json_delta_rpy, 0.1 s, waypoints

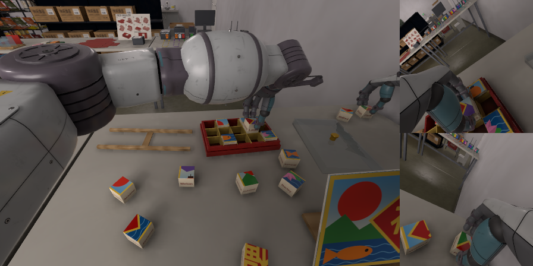R 640 -958 52, 0 0 -100, 91 -41 0, 52, tips 22 22 154, 30 94 155, 6 94 155. L 682 -385 76, -5 8 -100, -98 21 6, 40, tips 22 -27 153, 30 -87 155, 6 -87 154. Base. Camera 267 -28 431, 73 -25 -63, -33 -94 0

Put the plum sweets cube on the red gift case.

{"right": {"position": {"x": 0.0, "y": 0.0, "z": -5.0}, "thumb": {"thumb_x": 0.0, "thumb_y": 0.1, "thumb_z": 0.0}, "index": {"index_x": 0.0, "index_y": 0.1, "index_z": 0.0}, "middle": {"middle_x": -0.9, "middle_y": 0.4, "middle_z": 0.0}}, "left": {"position": {"x": -1.7, "y": 4.0, "z": -5.1}, "rotation": {"roll": -3.5, "pitch": -2.5, "yaw": 0.1}, "grip": 0.21, "thumb": {"thumb_x": 1.0, "thumb_y": -10.5, "thumb_z": -1.7}, "index": {"index_x": -0.1, "index_y": 6.5, "index_z": -1.2}, "middle": {"middle_x": 0.0, "middle_y": 3.7, "middle_z": -1.0}}, "base": {"forward": 0.2, "left": -0.1, "turn_left": 0.0}}
